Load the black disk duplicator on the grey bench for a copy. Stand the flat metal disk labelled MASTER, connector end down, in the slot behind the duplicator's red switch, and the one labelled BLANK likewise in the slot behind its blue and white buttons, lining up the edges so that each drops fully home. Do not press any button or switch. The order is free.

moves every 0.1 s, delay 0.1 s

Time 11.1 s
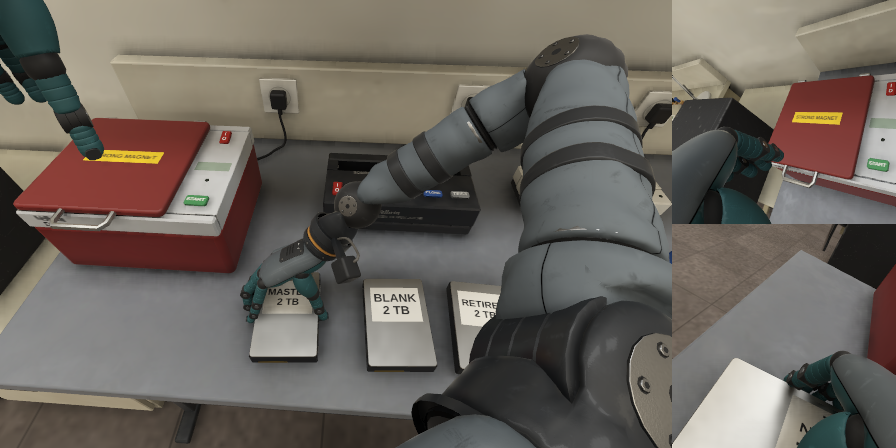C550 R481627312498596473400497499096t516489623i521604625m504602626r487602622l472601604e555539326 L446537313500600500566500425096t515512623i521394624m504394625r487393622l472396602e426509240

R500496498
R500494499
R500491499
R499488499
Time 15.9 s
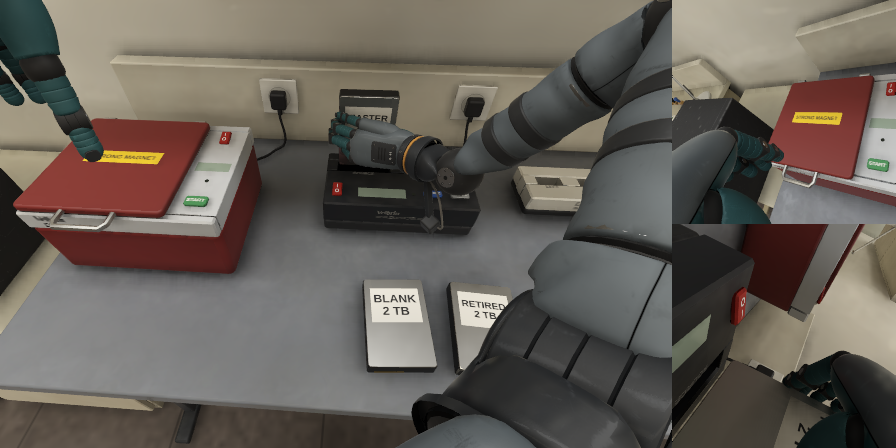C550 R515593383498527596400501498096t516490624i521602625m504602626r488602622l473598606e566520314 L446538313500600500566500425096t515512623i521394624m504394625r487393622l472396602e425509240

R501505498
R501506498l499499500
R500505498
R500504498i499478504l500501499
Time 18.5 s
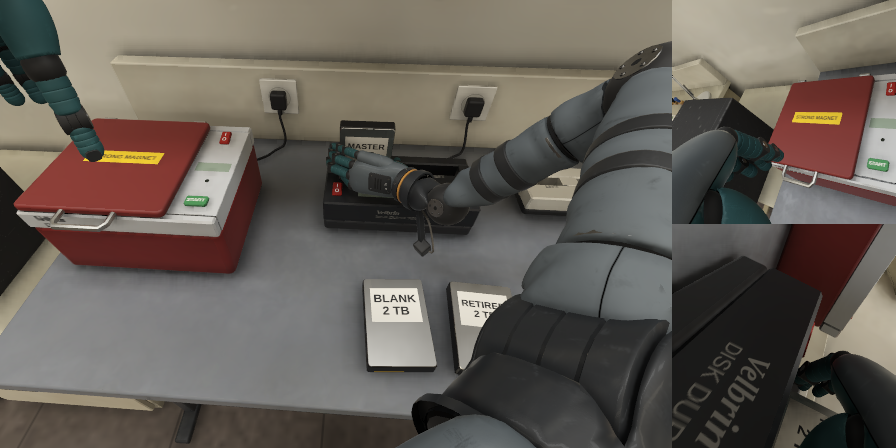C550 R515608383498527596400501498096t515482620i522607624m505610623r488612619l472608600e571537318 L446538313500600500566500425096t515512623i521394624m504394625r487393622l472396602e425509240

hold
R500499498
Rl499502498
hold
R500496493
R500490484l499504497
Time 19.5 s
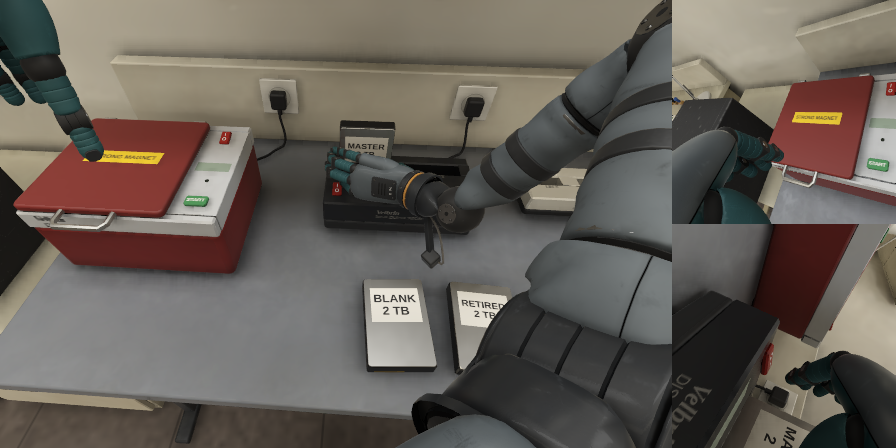C550 R515602370498534594400501497096t515483620i521607624m504611623r487612619l473606601e568526316 L446538313500600500566500425096t515512623i521394624m504394625r487393622l472396602e425509240

R503489468482501500500
R504491469482501500500
R504492469482500500500l500502498e500474476
R504494470482500500500e510482473
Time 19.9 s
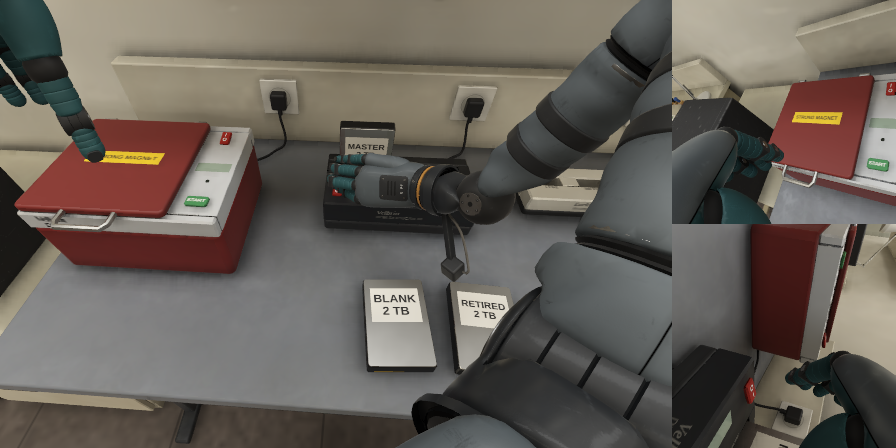C550 R516598356498557582400500497096t515483620i521607624m504611623r487612619l473605602e564509308 L446538313500600500566500425096t515512623i521394624m504394625r487393622l472396602e425510240

R505496470482501500500e517489472
R505497470482501500500l499503498e523496472
R505499471482500500500e525502474
R505501472482500500500e529511477
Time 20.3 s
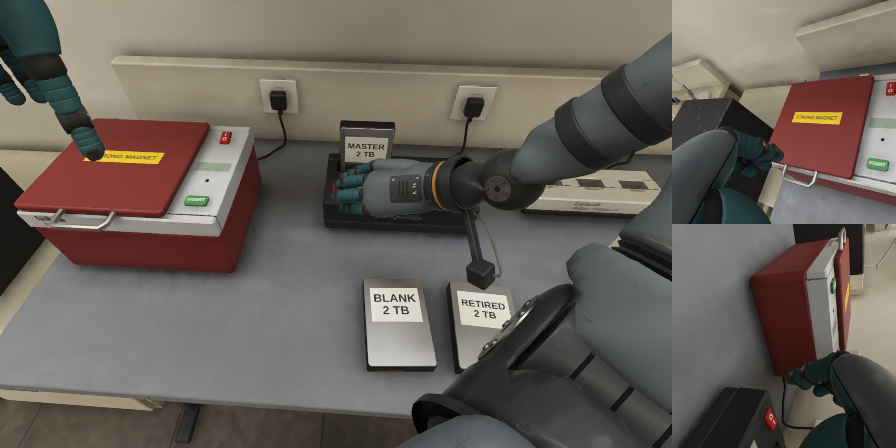C550 R518597343498577564400499498096t515483620i521607624m504611623r487612619l473604602e571503295 L446538313500600500566500425096t515512623i521394624m504394625r487393622l472396602e425509241

R505502473483501500500e536523477
R505503475484501500500e539534479
R505505477484500500500e533537484
R505506477483500499500e521530491
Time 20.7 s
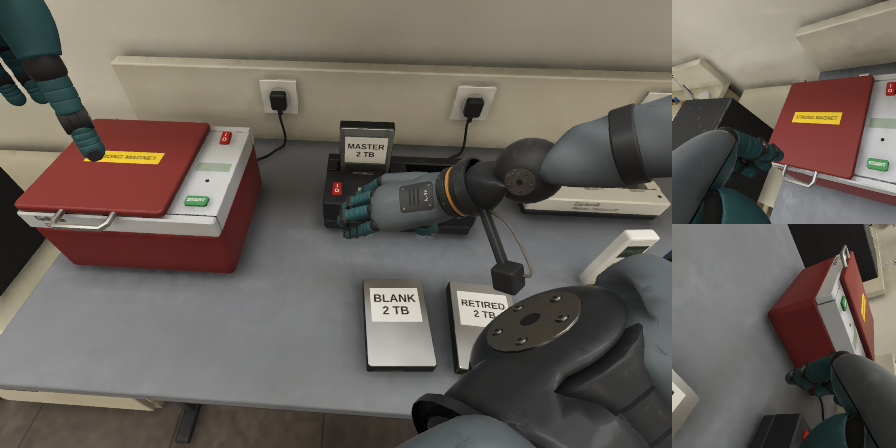C550 R520600331498591542400498499096t515483620i521607624m504611623r487612619l473604602e586512284 L446538313500600500566500425096t515512623i521394624m504394625r487393622l472396602e425510241

R504507476482500499500e512521497
R504509478482500500500e507515502
R504510479482500500500e504513505
R504511481482500500500e503512508
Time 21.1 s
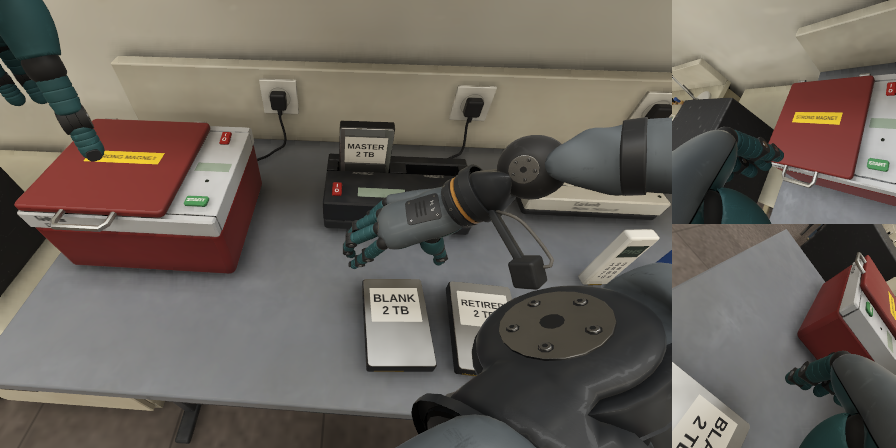C550 R522604320498599516400498500096t515483620i521607624m504611623r487612619l473604602e593522281 L445538313500600500566500425096t515512623i521394624m504394625r487393622l472396602e425510241

R504513483482500500500
R504514485482500500500
R503516486483501500500
R503520487484501500500
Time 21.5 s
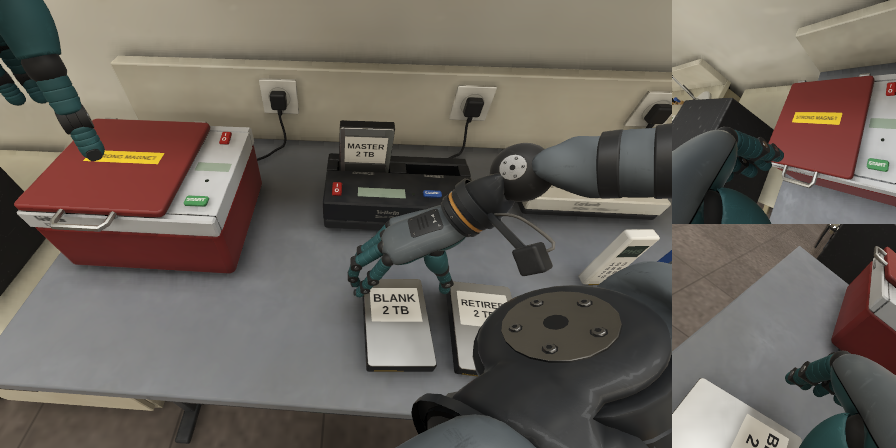C550 R524610312498599488400498500096t515483620i521607624m504611623r487612619l473604602e593528286 L446538313500600500566500425096t515512623i521394624m504394625r487393622l472396602e425509241

R503522489487500500500
R502521493493500500500
R502517495
R501509497
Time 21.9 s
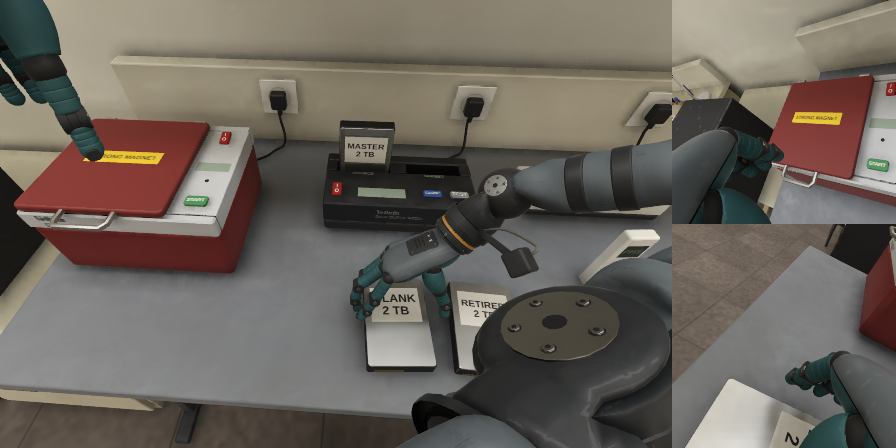C550 R525619308497596472400498501096t515483620i521607624m504611623r487612619l473605602e592534292 L446538313500600500566500425096t515512623i521394624m504394625r487393622l472396602e425509240

hold
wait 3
Rl499503498
R499500500
hold
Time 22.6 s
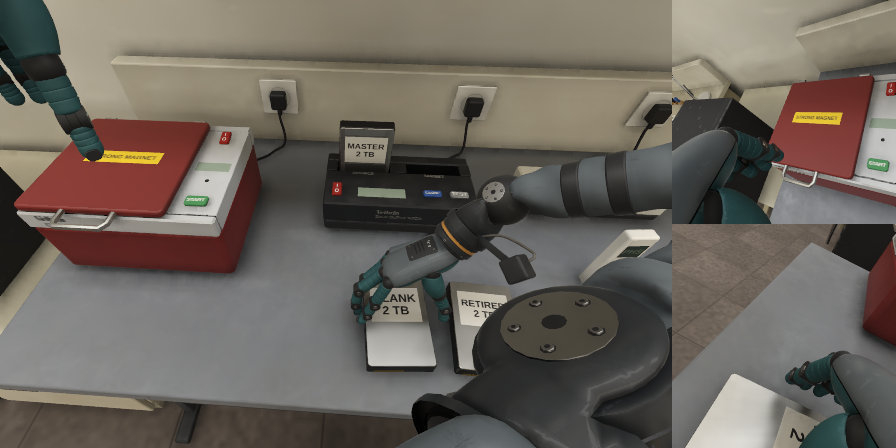C550 R525620308498596472400498501096t515483620i521607623m504611623r487612619l473605602e592535294 L445538313500600500566500425096t515512623i521394624m504394625r487393622l472396602e425509240

hold
R499509499i500504498
R498519500
R498519500l499503498
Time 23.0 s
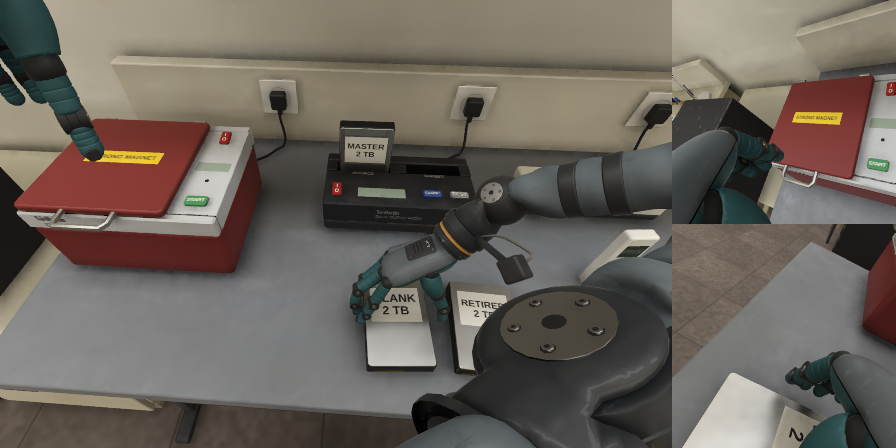C550 R525623308498596472400498501096t515483620i521607623m504611623r487612619l473606601e591537296 L446538313500600500566500425096t515512623i521394624m504394625r487393622l472396602e425509241

R499513499
R500506498501500499500
Rl499503498
Ri501507496
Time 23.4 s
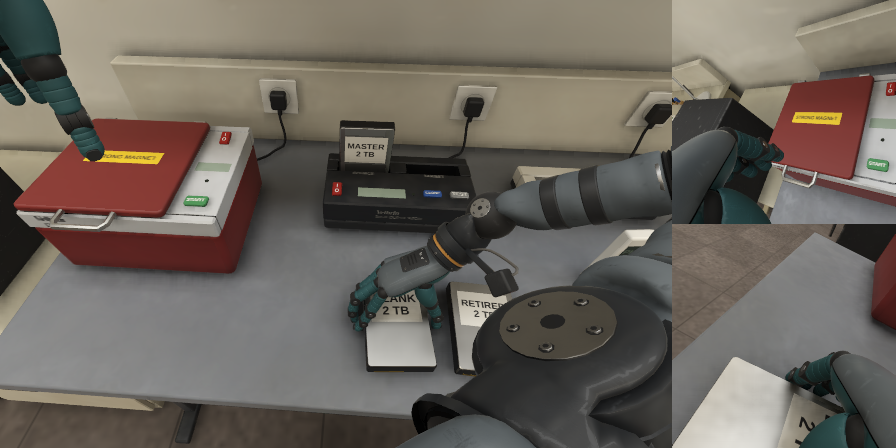C550 R524628308498596473400498501096t515483620i521608623m504611623r487612619l472607600e590539298 L446538313500600500566500425096t515512623i521394624m504394625r487393622l472396602e425509240

Rt500503502i501499501m500497502r500496502l500495503
Rt500508504i500498501m500492503r500491502l501490506
Rt500513503i500497501m500488502r500487502l501489506
Rm500488501r500490501l500499500
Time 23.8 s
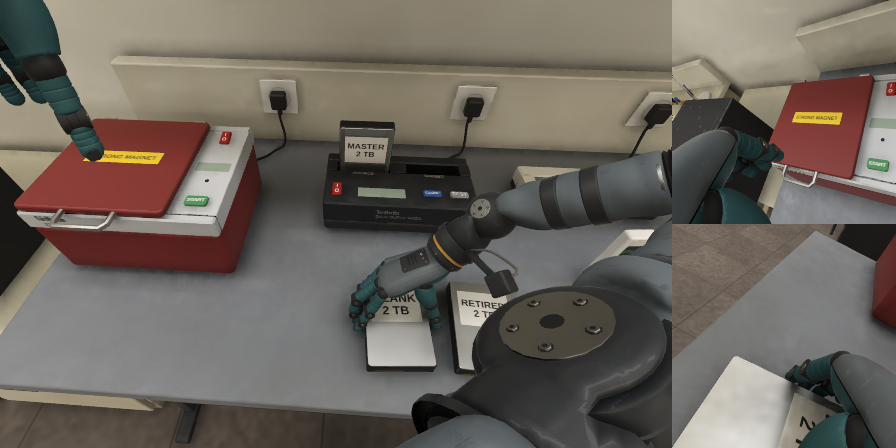C550 R524628308498596473400499501096t515485622i521608623m504608624r487608621l472604602e590539298 L446538313500600500566500425096t515512623i521394624m504394625r487393622l472396602e425509240

Rt500499500m500495500r500498500l500502498
Rt499515504i500492503m500497501r501497501l500503498
Rt500535504i499482504m500492501r501494501
Rt501552502i499476505m500488501r501493501
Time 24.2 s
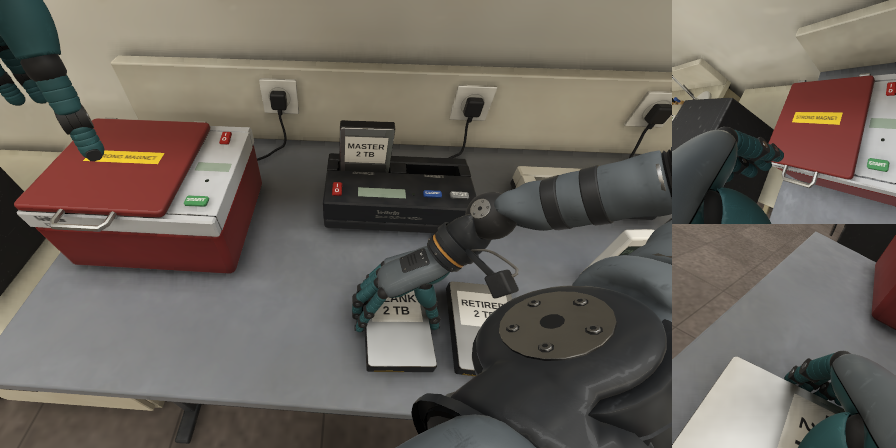C550 R524628308498596473400498501096t515486622i521605624m504602625r487602621l472604602e590539298 L446538313500600500566500425096t515512623i521394624m504394625r487393622l472396602e425509240

Ri499476504m500487500
Rt501551501i499472505m500483500r500491502
hold
R499501499500500500500
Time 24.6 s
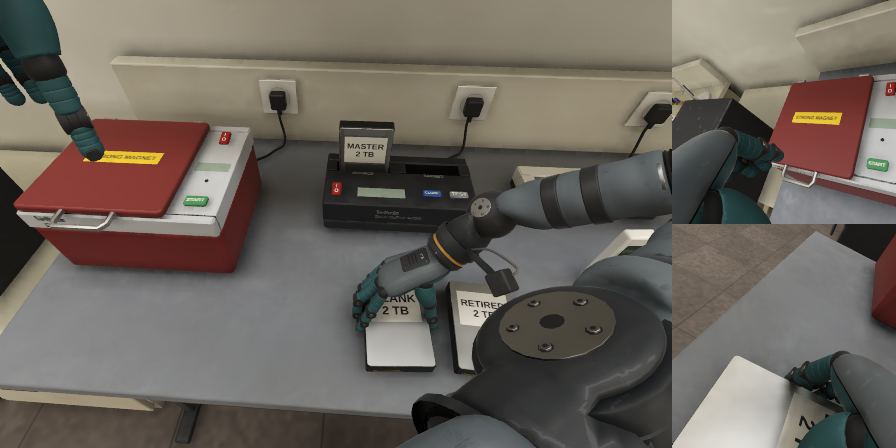C550 R524628308498596473400499501096t516490624i521605624m504603625r487603621l472605601e590539298 L445538313500600500566500425096t515512623i521394624m504394625r487393622l472396602e425510241

Rr501493501
hold
R500501499
R500500499
R500498499
R500497499
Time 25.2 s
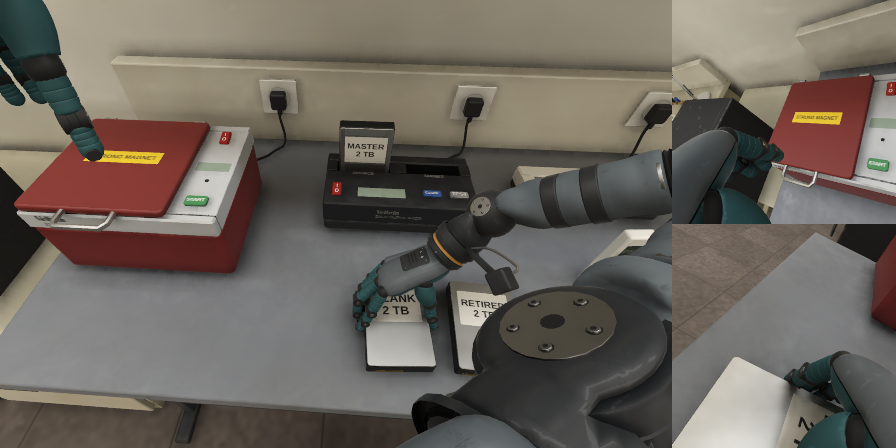C550 R524628309498596472400498501096t516489623i521605625m504602625r487602622l472605601e590539298 L445538313500600500566500425096t515512623i521394624m504394625r487393622l472396602e425510241

R500496499
R499494498
R499491498t500552501m501484500 L500499497
R500488498
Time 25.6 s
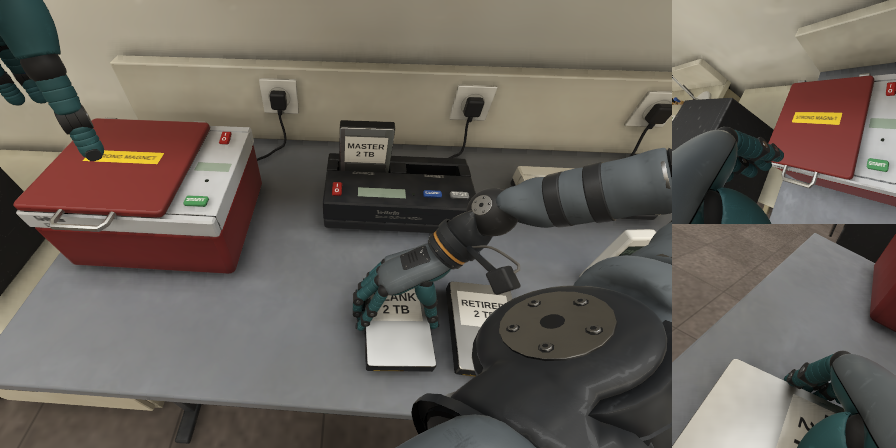C550 R524627308498596473400499501096t516489623i521604625m503602625r487602622l472605601e590538297 L446538313500600500566500425096t515512623i521394624m504394625r487393622l472396602e425509240

R500482499
R500473501
R501462502502500500500
R502454504504500500500
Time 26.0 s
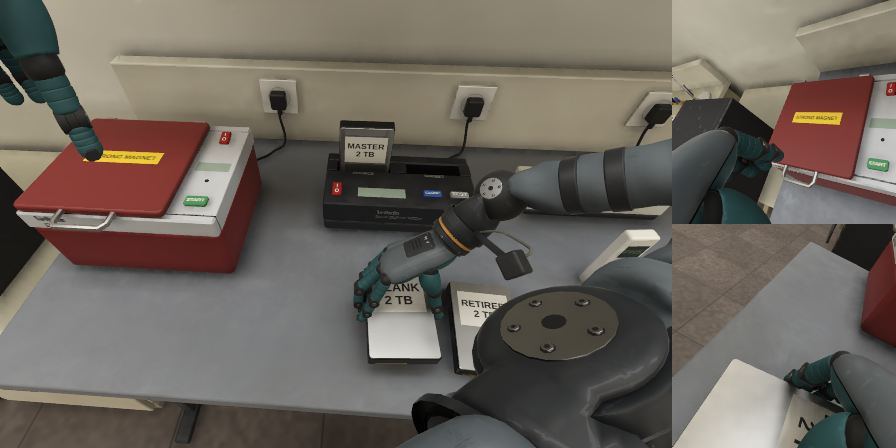C550 R524617309498596473400499501096t515489623i521604625m503602625r487602622l472605601e592535293 L446538313500600500566500425096t515512623i521394624m504394625r487393622l472396602e425509240

R503450506508500500500
R504450509512500500500
R505453512515501499500e503484471
R506457515517501499500e501488474
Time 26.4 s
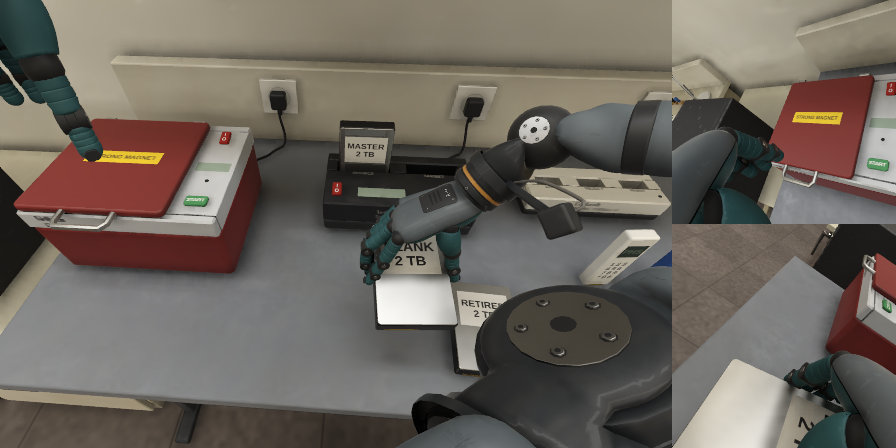C550 R526596313499599488400499501096t515489623i521604625m503602625r487602622l472605601e595527281 L445538313500600500566500425096t515512623i521394624m504394625r487393622l472396602e425509240

R507461518518500499500
R508465520518500500500e505507484
R510469523518501500500e505510489
R511473525517501499500
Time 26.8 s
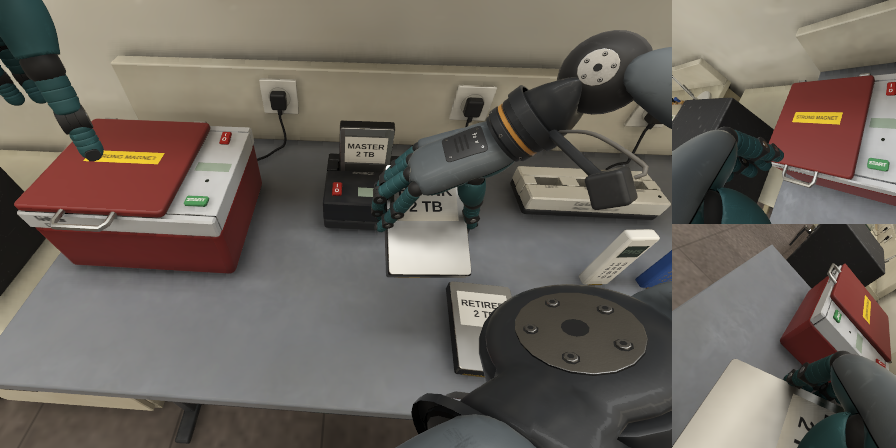C550 R530580323500599515400500502096t515489623i521604625m504602625r487602622l472605601e596525270 L446538313500600500566500425096t515512623i521394624m504394625r487393622l472396602e425510240

R511477526517501499500
R510481527518501499500
R510485528519500499500
R511488528519500499500
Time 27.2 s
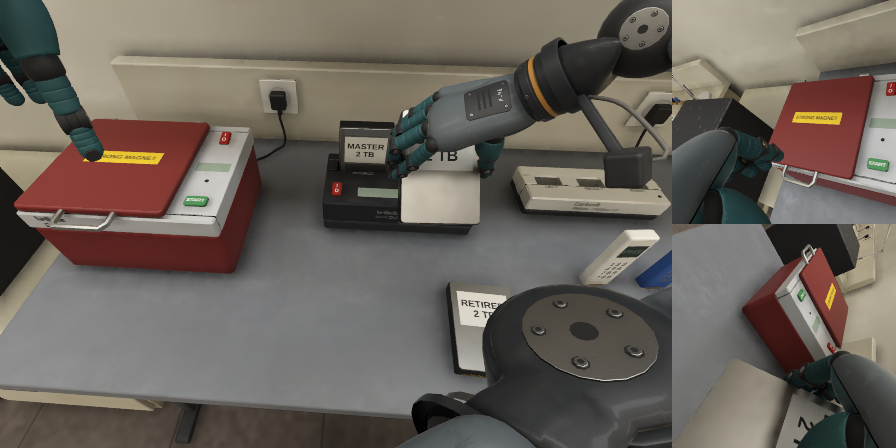C550 R535571339502590544400501503096t516489623i521604625m504602625r487602622l472605601e597528267 L445538313500600500566500425096t515512623i521394624m504394625r487393622l472396602e425510240

R512491528518501499500
R512495529518501499500
R511499529518500499500
R510501528518500499500t498552501m501484500r500493501
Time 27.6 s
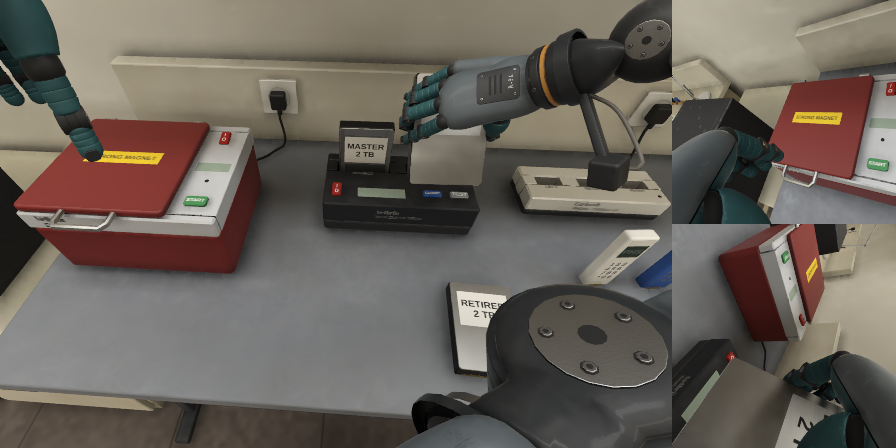C550 R541569353504575566400501504096t516489623i522604625m504602625r487602622l472605601e599532267 L445538313500600500566500425096t515512623i521394624m504394625r487393622l472396602e425509240

R509505527519501499500
R510508526519501499500
R509511524518500499500
R508514523518500499500
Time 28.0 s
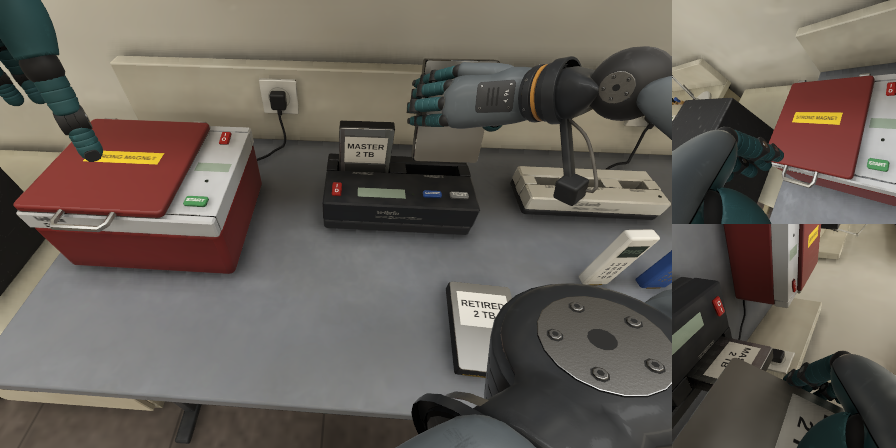C550 R545571365505556582400501505096t516489623i522604625m504602626r487602622l472605601e599536269 L445538313500600500566500425096t515512623i521394624m504394625r487393622l472396602e425509240

R507517522518501499500
R507520520518501499500
R506522516515500499500e500543507
R504523513511500500500e497549505
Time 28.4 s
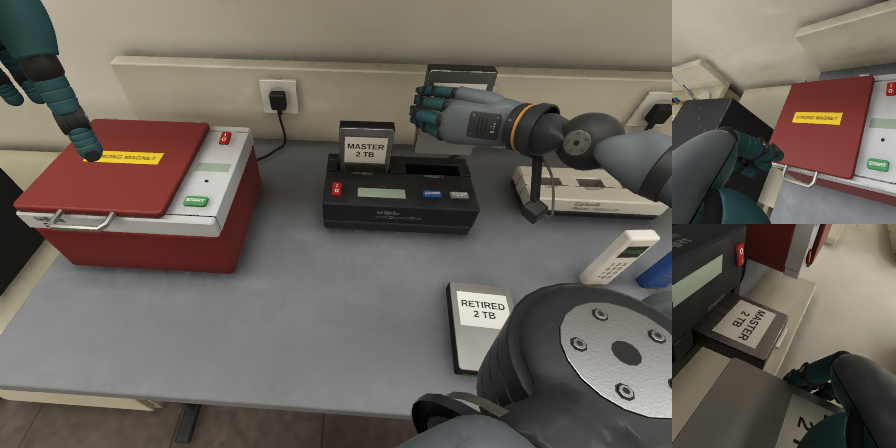C550 R548580376507533594400501507096t516489623i522604625m504602626r487602622l472605601e600546272 L445538313500600500566500425096t515512623i521394624m504394625r487393622l472396602e425509240

R502522510508500500500e493548505
R499520507
R499515504
hold
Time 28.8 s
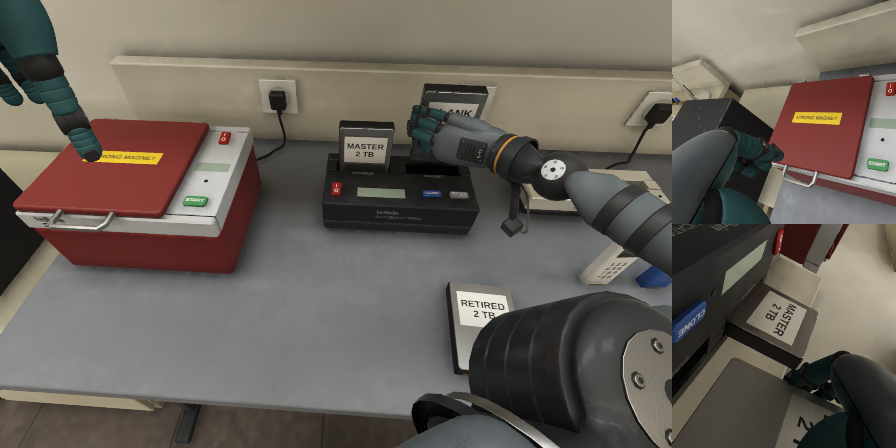C550 R549590381507524597400500507096t516489623i522604625m504602626r487602622l472605601e597568274 L445538313500600500566500425096t515512623i521394624m504394625r487393622l472396602e425509240

R499499498t497552501i498473504m501484500
hold
hold
hold
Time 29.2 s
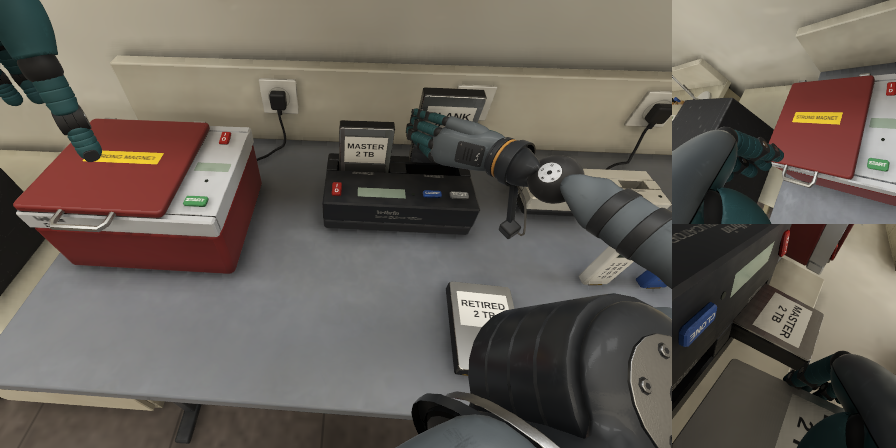C550 R549591382507524597400500507096t516488623i522604625m504601626r487602622l472605601e597568274 L445538313500600500566500425096t515512623i521394624m504394625r487393622l472396602e425509240

hold
R500497498
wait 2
R499499497499499500500
R499501497498498500500
R500502498497498500500
